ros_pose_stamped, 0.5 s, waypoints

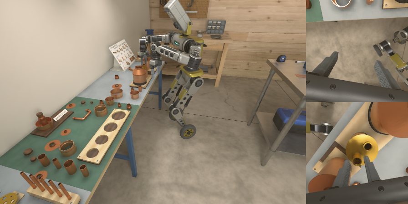R 402 -128 158, 0 0 -100, 91 41 0, 32. L 400 280 215, 0 1 -100, -73 -68 -1, 85. Base. Camera 729 1350 720, -22 -79 -57, -96 28 -2
right_pose: {position: {x: 0.4020, y: -0.1277, z: 0.1580}, orientation: {x: 0.541, y: 0.841, z: 0.002, w: 0.000}}
right_gripper: {position: 0.0320}
left_pose: {position: {x: 0.3998, y: 0.2801, z: 0.2150}, orientation: {x: -0.918, y: 0.398, z: -0.001, w: 0.003}}
left_gripper: {position: 0.0846}
base: {forward: 0.0000, left: 0.0000, turn_left: 0.000}

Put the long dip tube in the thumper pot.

right_pose: {position: {x: 0.4084, y: -0.2105, z: 0.1993}, orientation: {x: 0.565, y: 0.825, z: 0.002, w: 0.001}}
